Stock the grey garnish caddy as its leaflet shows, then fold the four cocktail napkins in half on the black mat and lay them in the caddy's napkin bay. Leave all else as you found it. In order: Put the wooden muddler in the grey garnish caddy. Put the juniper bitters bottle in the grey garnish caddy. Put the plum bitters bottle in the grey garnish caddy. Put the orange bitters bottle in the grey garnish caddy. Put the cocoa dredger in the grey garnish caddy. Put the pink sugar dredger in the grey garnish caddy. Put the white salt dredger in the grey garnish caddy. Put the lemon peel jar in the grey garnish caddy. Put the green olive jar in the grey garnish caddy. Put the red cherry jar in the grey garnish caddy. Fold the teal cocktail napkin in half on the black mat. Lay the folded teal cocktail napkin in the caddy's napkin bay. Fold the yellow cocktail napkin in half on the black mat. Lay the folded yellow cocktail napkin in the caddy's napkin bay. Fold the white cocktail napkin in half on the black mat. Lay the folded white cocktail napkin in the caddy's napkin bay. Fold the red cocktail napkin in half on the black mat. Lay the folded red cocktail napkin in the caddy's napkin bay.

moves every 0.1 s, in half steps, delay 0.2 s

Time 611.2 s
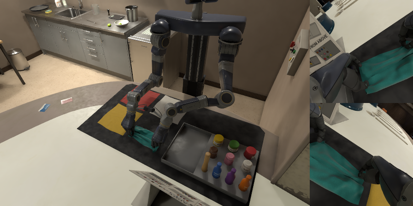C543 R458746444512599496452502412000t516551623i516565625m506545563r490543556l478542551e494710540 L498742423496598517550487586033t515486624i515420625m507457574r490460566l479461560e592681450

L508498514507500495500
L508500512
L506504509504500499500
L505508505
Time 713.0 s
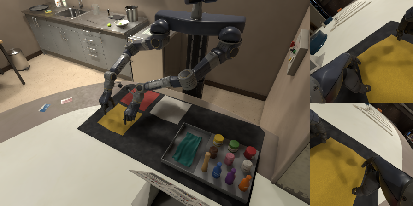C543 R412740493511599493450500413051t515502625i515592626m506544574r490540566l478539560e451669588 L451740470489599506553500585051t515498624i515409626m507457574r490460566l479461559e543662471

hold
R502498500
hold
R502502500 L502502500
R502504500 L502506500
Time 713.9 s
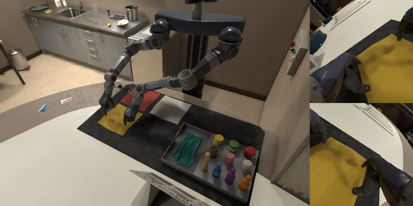C543 R412742493511599493450500413051t515502625i515592626m506544574r490540566l478539560e451669587 L450742469490599507553499585051t515498624i515409626m507457574r490460566l479461559e543663472

R502510500 L502508500
R502508500 L504508503
R504506501 L504508503
R504504501 L504506501
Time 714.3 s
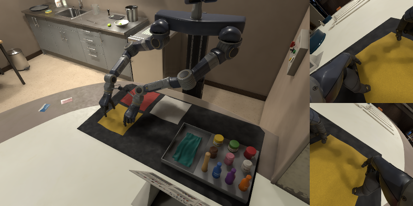C543 R411745492511599494450500413051t515502625i515592626m506544574r490540566l478539560e450670586 L450744469490599507553499585051t515498624i515409626m507457574r490460566l479461559e542664474

R504504503 L504504501
hold
hold
hold
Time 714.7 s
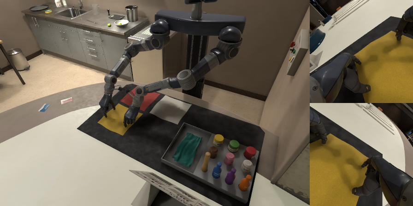C543 R412746492511599494450500413051t515502625i515592626m506544574r490540566l478539560e451671585 L450746469490599507553499585051t515498624i515409626m507457574r490460566l479461559e542665475

R502500500 L504500501
R502504500 L504502501
R504506501 L504504501
R504506501 L504504503
Rt500502500i500497500 L504506503
Rt500507500i500492500m500500497r500500498l501500498
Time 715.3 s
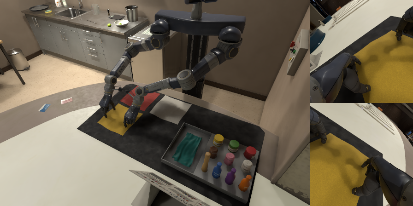C543 R412747492511599494450500413051t515502625i515592626m506544574r490540566l478539560e451672585 L450747469490599507553500585051t515498624i515409626m507457574r490460566l479461559e542666476

R502506502t501509501i501491501r500500497
Rt501508500m500500497r500500497l501500497
Rt500506500i500495500m500500497r500500497
R504508501t500504500i500496500m500500497r500500497l500500498
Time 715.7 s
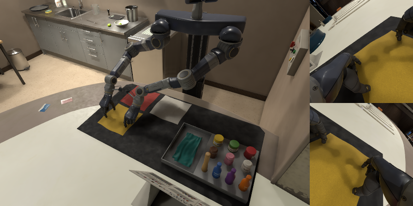C543 R411747492511599494450500413049t515503625i515590626m506544571r490540564l479539558e451672585 L450747469489599507553500585051t515498624i515408626m507457574r490460566l479461559e542666476

Rt500502500i500497500r500501498l500501498 L504506501
Rl500501499
Rt500502500i500498500m500500501r500501501l500500501 Li500499499
R504506503m500500502r500500502 Lt500499500
R504506503502500498500t500501500i500499500m500500503r500500502l500499502
R504504503r500500502
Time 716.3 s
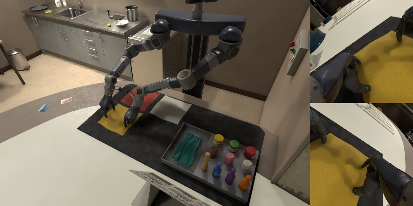C543 R411747492511599494450500413048t515504624i515589625m506544569r490541561l479540555e451672585 L450747469489599507553500585051t515499624i515409625m507457574r490460566l479461559e542666476

Rt500501500i500498500m500500502l500500501
Rl500500501 Li500500501
Rr500500501
Rt500501500m500500501
hold
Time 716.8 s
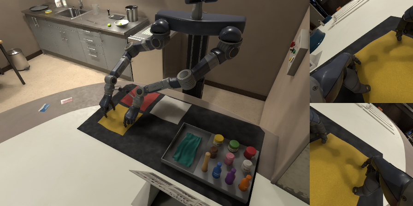C543 R412747492511599494450500413047t515504624i515590625m506544572r490541564l478539558e451672585 L450747469490599507553499585051t515498624i515408625m507457574r490460566l479461559e542666476

hold
Rt501509500i501490500 Lt500491500i500508500
Rt501521499i501478499m500500498r499500498l501501498 L504504501t500487500i500511500
Rt502533496i503466496m500500497r499500497 Li500512500
Rt502536492i503464492m500500497l501501498 Lt500488500i500512500
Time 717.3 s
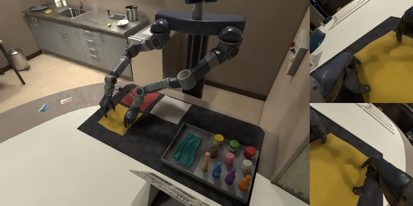C543 R412747492511599494450500413046t515505624i515589625m506544573r491541564l478539558e451672585 L450747469489599507553500585050t515498624i515409625m507457574r490460566l479461559e542666476

Rt502530490i503470490m500500497r500500497l500500498 Lt500489500i501500500
Rt502521493i503482493m500500497l500500498 Lt500489500
R502498500t501514495i502488496m500500497r500501497l500500498 L506506503t500499500i501500500
R502500500t500508498i500494498m500500497r500501497l500501498 Lt501490499i501514499m500500499r500500499l500500499
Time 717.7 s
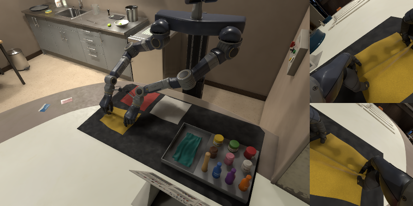C543 R412747492512599495450501413000t516539620i517554620m507544569r490541561l479540555e451672584 L450746469490599507553499585037t515488625i515414625m507457574r490460566l479461559e542666476

R500504500t499502500i497499500m500500497l500501498 L504504501t501477496i502528497m500500497r500500497l500500497
Rt500504500i499496500m500500497r500501497l500501498 Lt502466492i503537492
Rt501508498i501492498l500501498 L504504503t503469490i504532490m500500497r500500497l501500497
Rt501512496i502489496m500501498r500501499 L502502502t502478492i503520492m500500497r500500497
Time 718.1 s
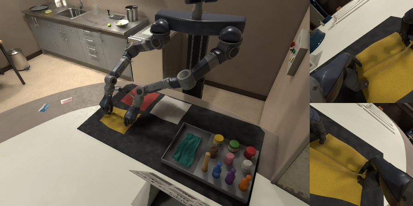C543 R411747492511599495450501413000t516539621i518555622m507544565r490542558l478541552e450672584 L450747469490599507553499585013t516472623i516433624m507456572r490460564l479461558e542666476

Rt501513495i502488495 Lt501483494i502515494m500500497r500500497l501499498
Rr500501500 L502502500t501482493i502517493m500500497r500500497l500500498
Lt501481492i502519492m500500497r500500497l500500498
R504504503t501511496i501489496 L504504499t502479491i504521491m500500497l500500498
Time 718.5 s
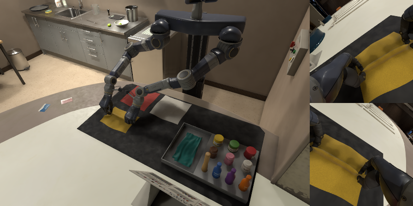C543 R411747492511599495450501413000t517539622i518554622m507545563r490542556l478542551e450672584 L450747469490599507553499585000t517459620i518445621m507456569r490460561l479461555e542666476

Rt501509497i501491497 Lm500500497r500499498l500499498
Rt501508498i501492498 L504506501t502481492i503519492
Rt500506499i500494499 Lt501485494i502515494m500499498l500499499
Rt500504499i500496499 Lt501488496i502511496r499499499l500499499
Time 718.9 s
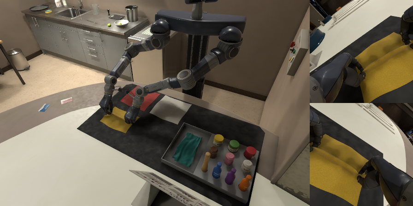C543 R412747492511599495450501413000t516539622i517554623m507545562r490543556l478542551e450672584 L450747469490599507553499585000t517460621i517446623m507456565r490460558l479460552e542666476

Rt500503500i500497500 L506504501t500492498i501508498
Rt500501500i500499500m500500501 Lt500495499i501505499r500499499l500499499
Rt500499501i500501501m500500502r500499501l501499501 L504506499t500497500i501503500r500498499
R504508503m500499504r500499503l501499503 Lt499498500i500501500
Rt499498501i499502501m500499504r500499504l501499503 Lt499500500i499499500m500500501r500499501l501501501
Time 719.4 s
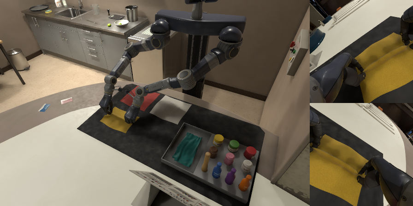C543 R411747492511599494450501413000t516539623i517554624m507545562r490543556l478542551e450672584 L450747469489599507553500585000t516460622i517446624m507455563r490459556l478459551e542666476

Rm500499504r500499504l501499503 Lt499501500i499499500m500500503r500501503l501501503
Rm500500504r500499503l500499503 Lt499502501i499498501m500501504r500501504l501501503
Rt499497501r500499503 Lm499501504r500501504l500501503
Ri499503501m500500503l500499502 Lt499503501i499497501m499501504r500501503l500501503
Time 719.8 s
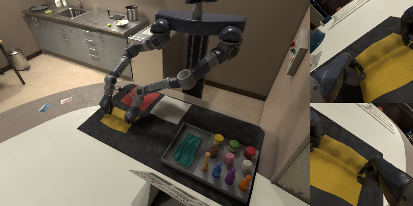C543 R412747492511599494450501413000t516539623i516554624m507544567r490541560l479540554e450672584 L450747469489599507553500585000t516461623i516445624m507456564r490458557l479459552e542666476

Rt500501500i500499500 Lt499498500i500501500m500500503r500501503
Rt500507498i501493498m500500499r500500499l501500500 L504506501t500492498i501507498m500500501r499500500
R504506503t501514495i502487495m500500497r500500497l501501498 Lt501486495i502513495m500499498r500499498l500499498
Rt501515494i502486494 Lt501485494i503514494m500500497l501499498
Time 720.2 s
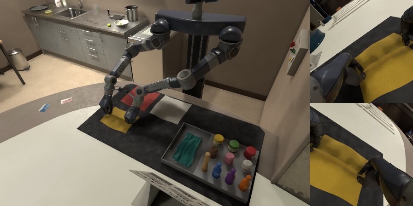C543 R412747492511599494450501413000t516539623i516554624m507544571r490540563l479539557e450672584 L450747469490599507553499585000t516460623i516445624m506457570r490459562l478460556e542666476

Rm500500497r500500497l500500498 Lm500500497r500499497l501499498
Ri503486494m500500497r500500497l500500498 L506504501m500500497l500499498
Rm500500497l500501498 Lm500500497r500499497
Rm500500497r500501498l500501498 Lm500499498l500500498
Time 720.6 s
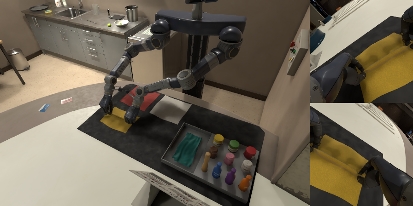C543 R412747492511599494450501413000t516539623i516554624m507544567r490540560l479540554e450672584 L450747469490599507553499585000t517460623i518446624m506456566r490458559l479459554e542666476

R504506503l500501498 Li501514494m500499498r500499498l500500498
Rm500501498r499501499
Rr499501499l500501499
hold
Rr500501499
R506504503r500501499 L504502501
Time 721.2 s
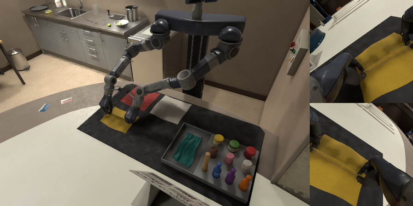C543 R411747492511599494450501413000t517539623i518554624m507545563r490542556l478542551e450672584 L450747469490599507553499585000t517460623i518446624m506455563r490457556l478459551e542666476

R506500503500500500500 L504498501
R506496503 L504494503498500500500
R504490503498500502500 L504488503498500502500
R504486503 L504484501
R504482501498500502500t500510497i500491497 L506482501498500502500
R504480501t499505499i499496499 L506482501
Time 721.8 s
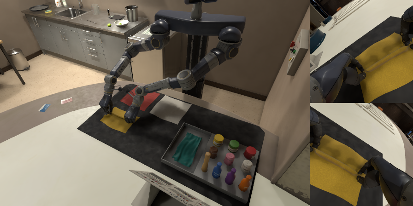C543 R411746492511599494450500413000t517539623i519553624m507545563r490543556l478542551e451671586 L450745469489599506553500585000t517460623i518446624m506455563r490457556l478459551e543665474

R504480501i499495498 L504480501
R504478499t500506498i500494498 L502476500
R504472499 L502472498
R502466498 L504468499
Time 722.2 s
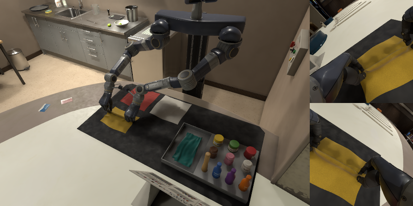C543 R412742492510599493450499413000t516539624i517554625m507545563r490543556l478542551e451670587 L450742469489599505553501585000t517460623i518446624m506455563r490457556l478459551e543664473

R504462499 L506464499
R505460497e489478502 L505460497
R505460497e489476502 L505460495
R505462493e490480500 L505460495
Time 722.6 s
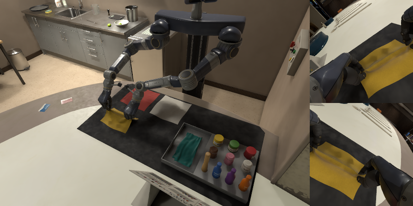C543 R412736492510599493450499413000t516539624i517554625m507545563r490543556l478542551e450667588 L450735469489599505553501585000t517460623i518446624m506455563r490457556l478459551e544661469

R505464493 L505462495
R505466493500498502500 L507466495e500480488
R507470493 L507472493
R507478493 L508478491
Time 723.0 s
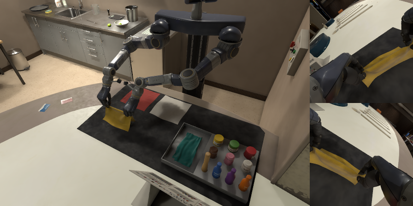C543 R412728490510599493450499413000t516539624i517554625m507545563r490543556l478542551e448663588 L451727467489599505553501585000t517460623i518446624m506455563r490457556l478459551e545657466

R508484489 L508484489500498500500
R511488486 L511488486
R516490481 L515492483
R519492477 L521492477
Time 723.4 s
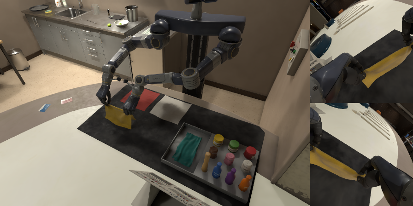C543 R413722488510599493451499413000t516539624i517554625m507545563r490543556l478542551e447661587 L452722465489599505552501585000t517460623i518446624m506455563r490457556l478459551e547654462

R524492470500498500500 L526492472
R529492465 L529494467
R530494461e481498470 L529494463500498500500
R530494459 L532494461e529494473
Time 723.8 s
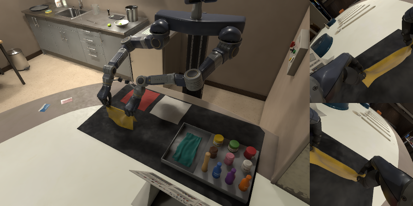C543 R417721482510599493452499413000t516539624i517554625m507545563r490543556l478542551e444661583 L456720459489599505552501585000t517460623i518446624m506455563r490457556l478459551e552654457

R532494457 L534494460e532492471
R535494456 L534496458e531496473
R535494456500498500500 L534496458e531498475
R534496458 L534494458e531498477
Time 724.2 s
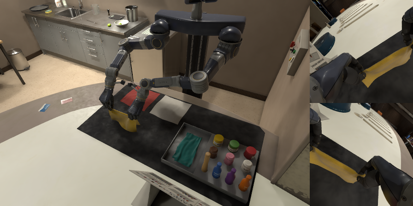C543 R423720472510599493452499413000t516539624i517554625m507545563r490543556l478542551e440661576 L462720450489599505551501586000t517460623i518446624m506455563r490457556l478459551e559653450

R532498459 L532496457e530498479
R530496461 L530498461
R527498462 L527498462
R525498462 L527498462
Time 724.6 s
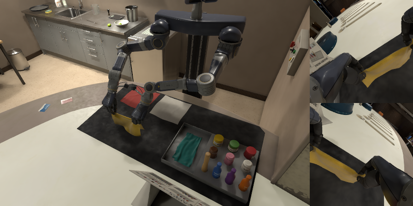C543 R430720463510599493452499412000t516539624i517554625m507545563r490543556l478542551e438663567 L469719440489599505551501586000t517460623i518446624m506455563r490457556l478459551e566653445

R526500460 L528500460
R528500458 L528502458
R529500457 L529502457500498500500
R529502455 L529502455e522496490
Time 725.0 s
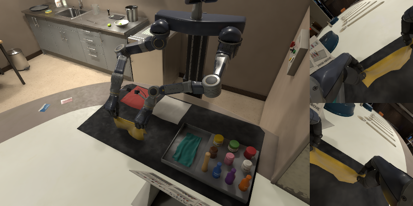C543 R434720455510599493452499412000t516539624i517554625m507545563r490543556l478542551e437665561 L474719433489599505551501586000t517460623i518446624m506455563r490457556l478459551e571653443

R529502455 L529502457e522494490
R529502457 L529502457
R526502458 L527502456
R526502460e501500453 L526502458
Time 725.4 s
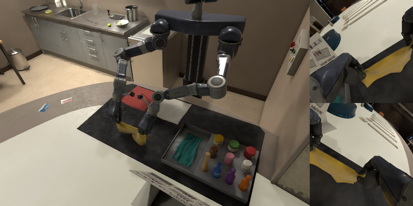C543 R441720443510599494452499412000t516539624i517554625m507545563r490543556l478542551e436667547 L480720421489599505551501586000t517460623i518446624m506455563r490457556l478459551e578653440

R523502464e502498456 L525502462
R521500465e503500460 L520502467
R520500471498500500500e505500464 L520502471
R517502477 L517502477
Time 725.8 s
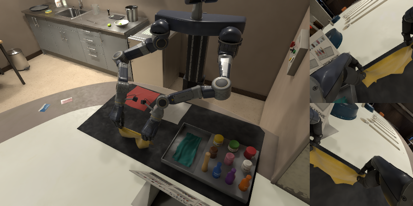C543 R445721436510599494452499412000t516539624i517554625m507545563r490543556l478542551e436667540 L484721413489599505551501586000t517460623i518446624m506455563r490457556l478459551e581653439

R514500482 L513500484
R510500490 L510500490
R505498495 L507498495
hold
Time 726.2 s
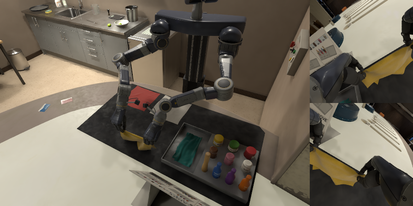C543 R448722429510599493452499412000t516539624i517554625m507545563r490543556l478542551e438667534 L487722407489599505551501586000t517460623i518446624m506455563r490457556l478459551e584654438

hold
hold
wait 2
R504494503 L502496500
R502490502 L502492500
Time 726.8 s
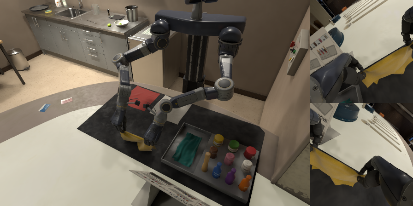C543 R448722429510599493452499412000t516539624i517554625m507545563r490543556l478542551e438667533 L488722407489599505551501586000t517460623i518446624m506455563r490457556l478459551e584654438

R500484500 L502484500
R500478500 L502478498
R502476500 L502476498498500502500
R500476500 L502476498
